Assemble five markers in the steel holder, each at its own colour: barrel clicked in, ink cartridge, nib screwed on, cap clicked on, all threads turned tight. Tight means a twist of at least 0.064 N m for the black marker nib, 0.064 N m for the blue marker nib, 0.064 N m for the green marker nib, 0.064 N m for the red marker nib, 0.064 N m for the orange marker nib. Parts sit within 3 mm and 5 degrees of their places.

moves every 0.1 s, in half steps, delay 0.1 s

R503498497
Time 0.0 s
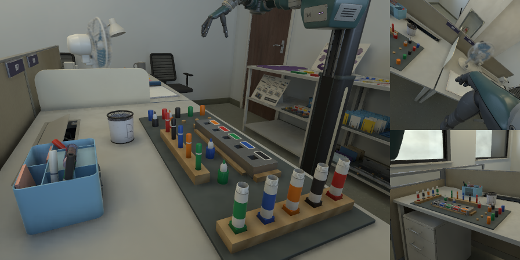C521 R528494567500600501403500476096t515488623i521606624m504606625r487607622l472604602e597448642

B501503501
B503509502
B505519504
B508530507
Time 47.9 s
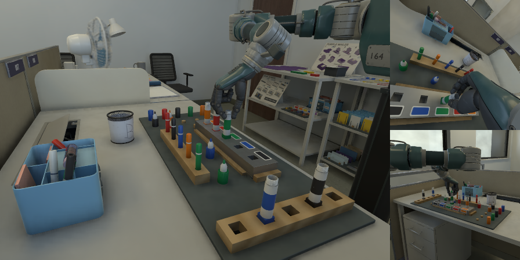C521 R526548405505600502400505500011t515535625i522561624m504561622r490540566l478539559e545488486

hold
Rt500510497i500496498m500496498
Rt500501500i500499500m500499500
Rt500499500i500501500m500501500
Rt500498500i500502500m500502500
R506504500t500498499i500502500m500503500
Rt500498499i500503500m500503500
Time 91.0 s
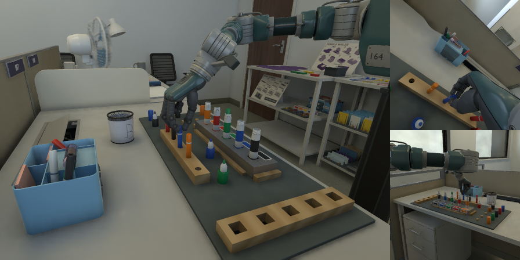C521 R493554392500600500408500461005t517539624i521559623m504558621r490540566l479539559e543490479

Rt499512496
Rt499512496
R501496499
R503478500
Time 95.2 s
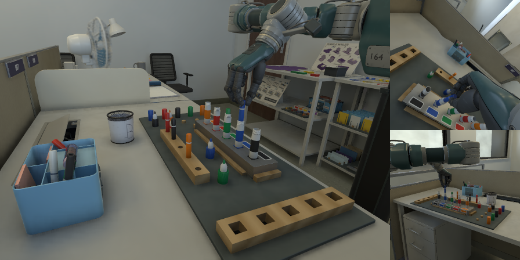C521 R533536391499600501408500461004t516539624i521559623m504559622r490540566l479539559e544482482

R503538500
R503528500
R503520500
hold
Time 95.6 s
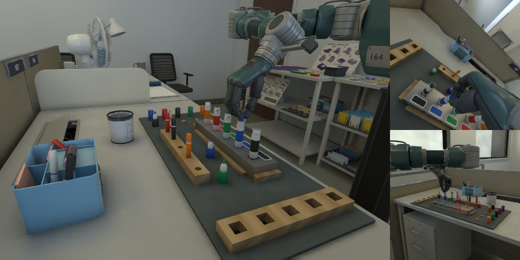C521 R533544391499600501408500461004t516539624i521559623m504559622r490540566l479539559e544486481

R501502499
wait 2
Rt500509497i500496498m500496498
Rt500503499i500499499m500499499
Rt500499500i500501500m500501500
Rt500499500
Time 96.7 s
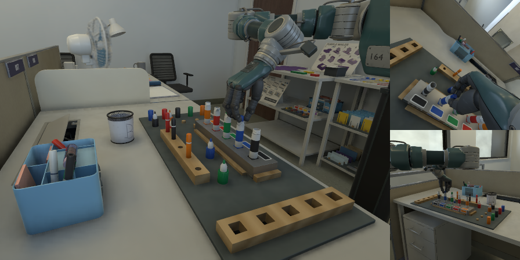C521 R533545391499600501408500461011t516536624i521562624m504562622r490540566l479539559e544486481

R486458491i502507501
R465456484499498499500i502503501m502503502
R444476477i501500501m501499501
R429504474i501498501
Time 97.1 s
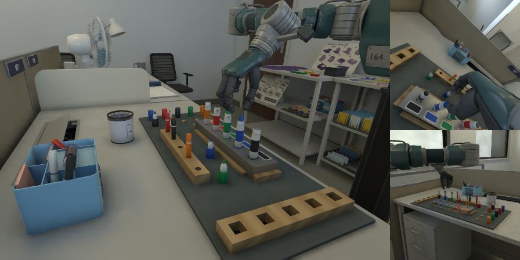C521 R528538389500600500408500460030t515525624i523570625m506570625r490540566l479539559e544483481

R424522468
R424526468i500499500
R425524470
R429522474
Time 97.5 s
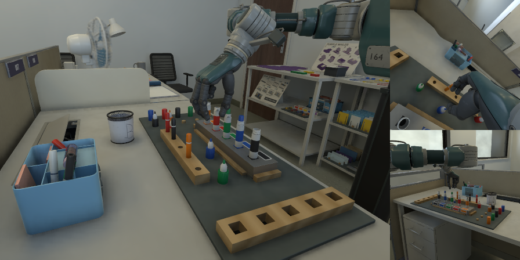C521 R511542383501600501408501460028t515525624i524568626m506569625r490540566l479539559e542484475

R444520477
R460520483
R479518490
R492514494
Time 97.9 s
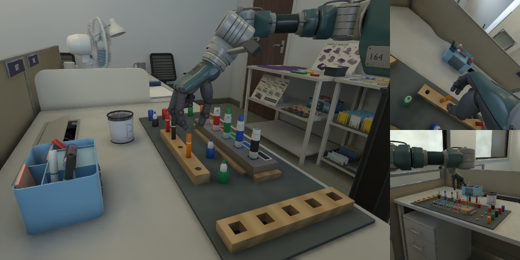C521 R500547379500600501408501460029t515525624i523568626m506569625r490540566l479539559e541487469

R499508499
R501504499
R503502500
hold
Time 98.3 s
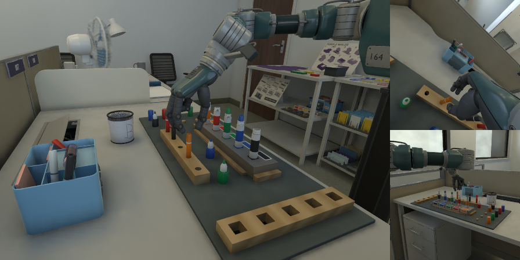C521 R499548378500600500408500460029t515525624i523568626m506569625r490540566l479539559e541488468

hold
hold
R503504500
R503510500499502501500
R503518500
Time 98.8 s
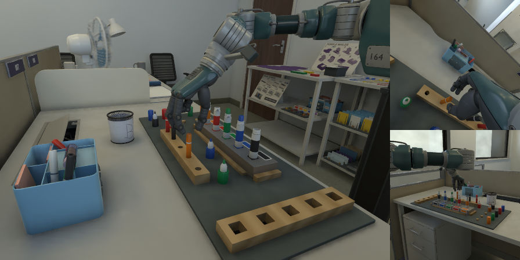C521 R499549378500600500408500460029t515525624i523568626m506569625r490540566l479539559e541488468

R503522500
R503520500
R504514499
hold
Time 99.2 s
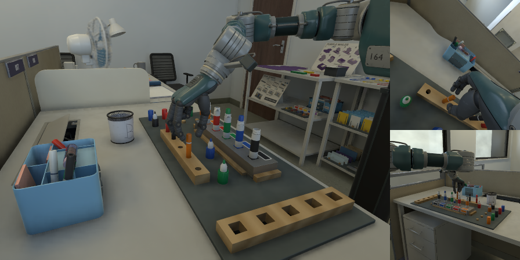C521 R499553379499600500408499461029t515525624i523568626m506569625r490540566l479539559e541491468

hold
R501500499
hold
Rt500507500i498497500m498497500
R503498500i499494498m498494497
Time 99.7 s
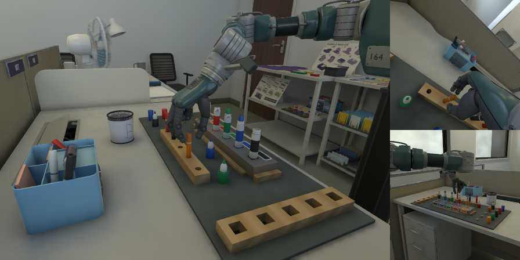C521 R499554378499600500408499461029t515525624i523568626m506569625r490540566l479539559e541491468

Rt500507500i499494499m499494498
Rt501508499i500494498m500494497
Rt501508499i499494498m500495498
Rt501508499i499494498m500495498
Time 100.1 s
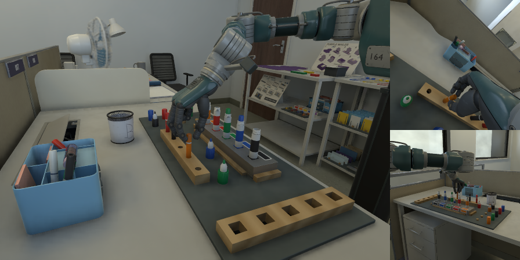C521 R499554378499600500408499461014t516533624i522562624m504562622r490540566l479539559e541491468

Rt501507499i499495499m500496499
Rt500508499i500495499m500496499
Rt500509498m500496499
Rt499511497m500496499
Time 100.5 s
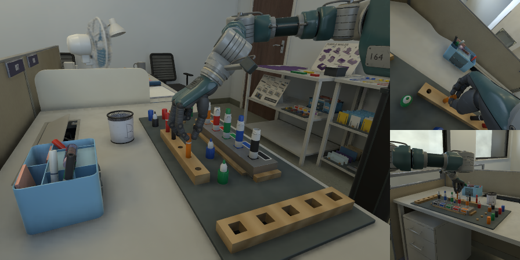C521 R499554378499600500408499461005t517538624i521558623m504558621r490540566l479539559e541491468

Rt499513496
Rt499512496m500495498
hold
R501496499
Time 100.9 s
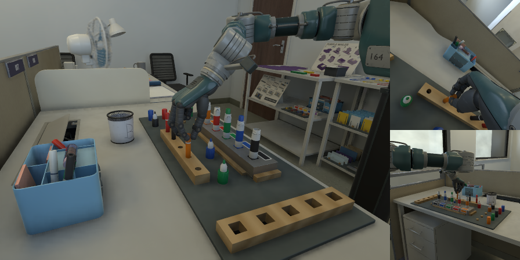C521 R499554378499600500408499461003t516540624i522558623m504559622r490540566l479539559e541491468

R501480499e499484499
R504462501
R510444518
R514440540
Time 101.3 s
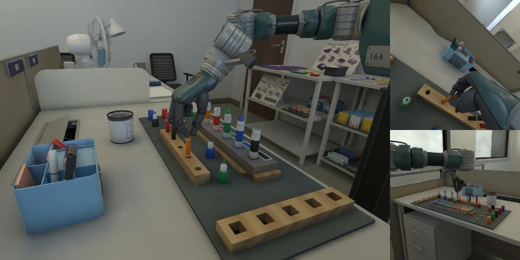C521 R499550379499600500408499461003t516540624i522558623m503559622r490540566l479539559e541488468

R518446564
R524460578
R525466585
R525468585
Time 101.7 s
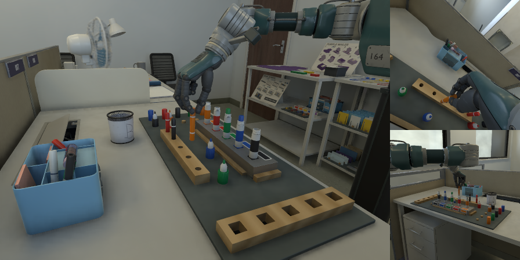C521 R503540391499600499408499461003t516540624i522558623m503559622r490540566l479539559e544483481

R525466585
R525466585
R525466585
R526468586
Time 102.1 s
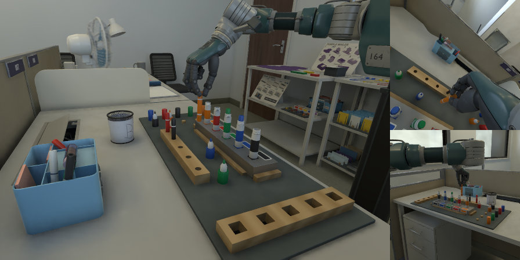C521 R507533409499600499408499461003t516540624i522558623m503559622r490540566l479539559e552481499

R526468586
R524468584
R521472569
R518480555
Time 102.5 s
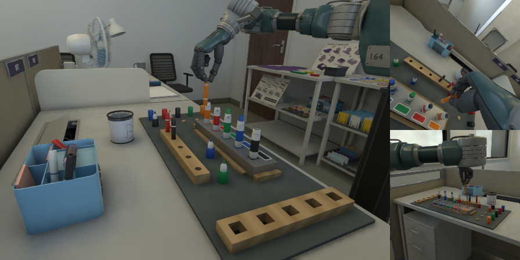C521 R512526427499600499408499461003t516540624i522558623m503559622r490540566l479539559e564480514

R511494534
R507506518
R503508506
R501504501
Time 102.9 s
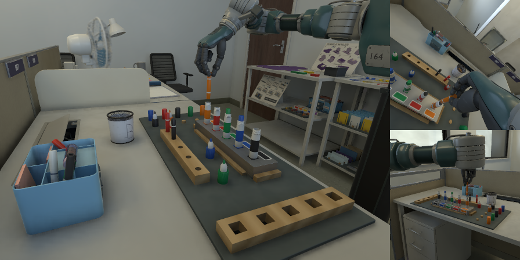C521 R515525435499600500408499461003t516540624i522558623m503559622r490540566l479539559e570481521

hold
hold
R504500499
hold
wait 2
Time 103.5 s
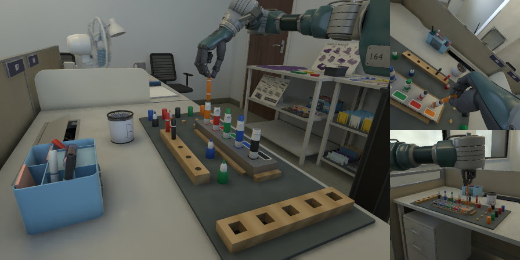C521 R515525436499600500408499461003t516540624i522558623m503559622r490540566l479539559e571481521

hold
R501504499503500500500
R503508497504500499500
R503512497
R503512497
R501510499
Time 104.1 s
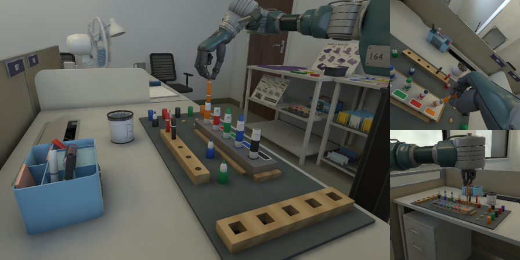C521 R515527435500600502408501461003t516540624i522558623m503559622r490540566l479539559e570481520

R503508500
R503506500
hold
hold
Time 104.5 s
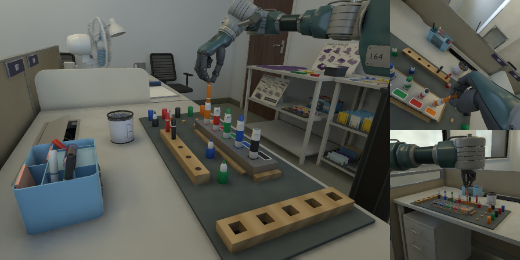C521 R515529435500600502408501461003t516540624i522558623m503559622r490540566l479539559e570482520

hold
R503506497
R501514499
R501524499
R503532500
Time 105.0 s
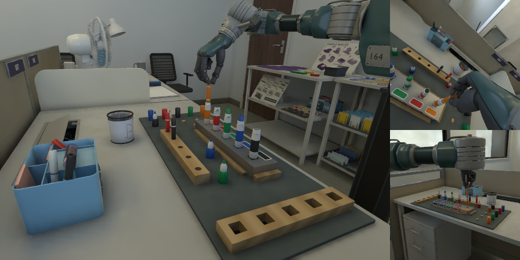C521 R515531435500600502408501461003t516540624i522558623m503559622r490540566l479539559e570482520

R504540499501500501500
R504544499
R503542497
R501536499e497502500
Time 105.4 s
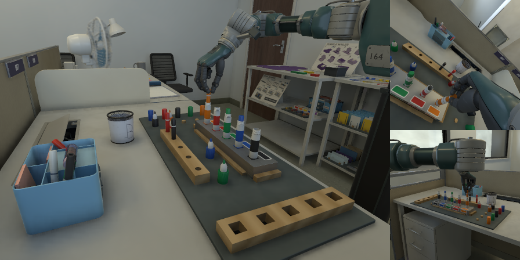C521 R515539435500600502408501461003t516540624i522558623m503559622r490540566l479539559e570484520

R503528500
R503518500
R504510499
hold
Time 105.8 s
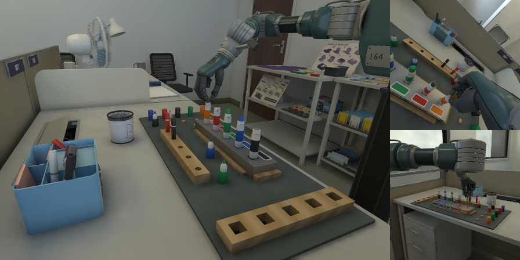C521 R515545436500600502408501461003t516540624i522558623m503559622r490540566l479539559e569485520

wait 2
Rt500505498i500498499m500497499
Rt500499500i500499500m500499500
Ri500501500m500501500
Rt500499500i500502500m500502500
Rt500498500i500503500m500503500
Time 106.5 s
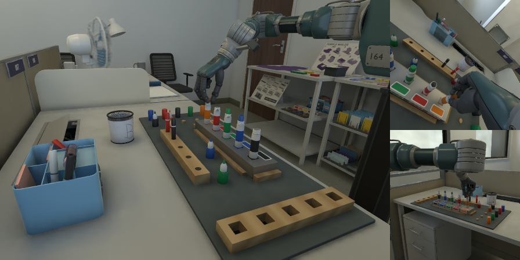C521 R515545435500600502408500461005t516538625i522558623m503559622r490540566l479539559e569485519

R501498499i500504500m500503500
R501486499t499488500i500510502m501511502
R500470497t499488500i501510502m502510503
R486456491497498500500
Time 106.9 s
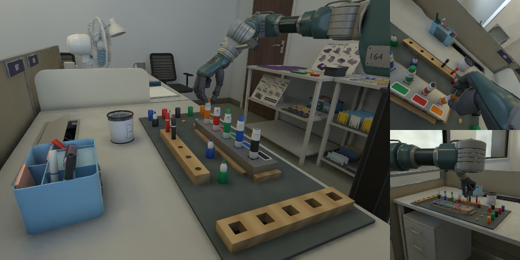C521 R515544435500600502408501461020t516532625i522566624m503567623r490540566l479539559e569485519

R468454481i501501500m502501501
R445476470497500500500m501498500
R431504464m501498500
R425522461
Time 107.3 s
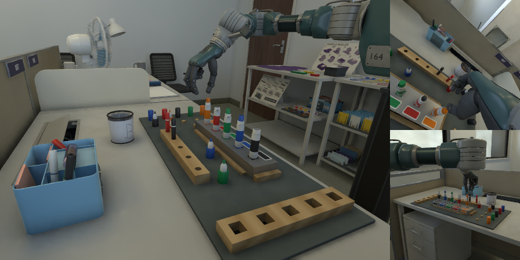C521 R506538431500600500408500461029t515525624i523569625m506570625r490540566l479539559e565483516

R427522463e452502446
R429522463e456500445
R434522464
R445520470
